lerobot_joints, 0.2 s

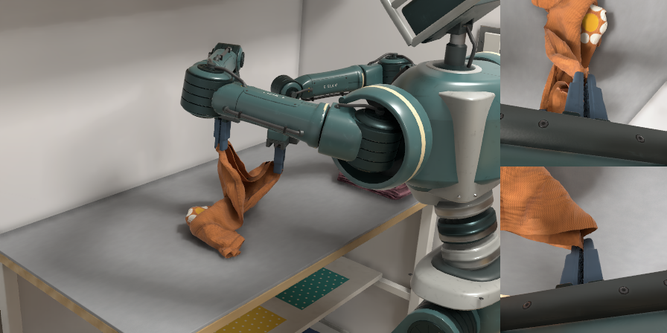R joints 84 23 -92 89 -98 84 42, 493 -67 893, 5 0 -100, 40 -92 2, 3. L joints 100 27 -97 85 96 -87 -23, 524 113 993, 6 1 -100, 98 17 6, 3. Torso joints 382. Base. Camera -539 1206 1545, 62 -70 -37, -74 -67 4
{"right_j1.pos": 84.1, "right_j2.pos": 23.0, "right_j3.pos": -92.0, "right_j4.pos": 88.5, "right_j5.pos": -97.9, "right_j6.pos": 84.4, "right_j7.pos": 42.4, "right_grip.pos": 3, "left_j1.pos": 100.4, "left_j2.pos": 26.9, "left_j3.pos": -97.3, "left_j4.pos": 84.7, "left_j5.pos": 96.2, "left_j6.pos": -86.9, "left_j7.pos": -22.7, "left_grip.pos": 3, "t1.pos": 381.6, "forward.pos": 0.0, "left.pos": 0.0, "turn_left.pos": 0.0}

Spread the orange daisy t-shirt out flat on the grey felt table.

{"right_j1.pos": 86.3, "right_j2.pos": 25.6, "right_j3.pos": -91.2, "right_j4.pos": 92.8, "right_j5.pos": -97.1, "right_j6.pos": 85.8, "right_j7.pos": 36.1, "right_grip.pos": 0, "left_j1.pos": 101.4, "left_j2.pos": 28.4, "left_j3.pos": -96.7, "left_j4.pos": 87.9, "left_j5.pos": 96.3, "left_j6.pos": -87.5, "left_j7.pos": -21.9, "left_grip.pos": 2, "t1.pos": 381.7, "forward.pos": 0.0, "left.pos": 0.2, "turn_left.pos": 0.0}
